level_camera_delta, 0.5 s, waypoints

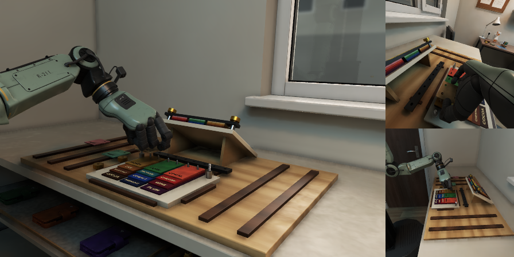R -98 208 770, 24 92 30, 80 -2 -60, 29, tips 22 23 130, 22 89 131, 8 54 78, -14 50 69. Camera 277, 0 20 98, 100 -3 0

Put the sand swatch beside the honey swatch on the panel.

R495503504500500501485t500503499i501496499m500500500r500500501
